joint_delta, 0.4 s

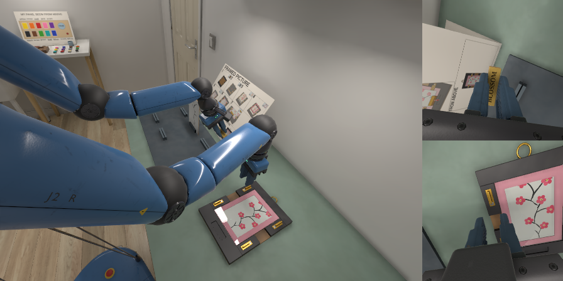R joints -2 29 65 2 -92 19, 613 -188 93, 2 3 -100, -28 -96 -4, 24. L joints -18 33 62 0 -70 99, 691 22 133, 40 -12 -91, -90 13 -42, 17. Torso joints 827. Base. Camera 215 -399 624, 54 54 -65, 74 -67 5

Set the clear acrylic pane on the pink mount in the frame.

R491541353480593464500 L500499502500499500483 B500500500
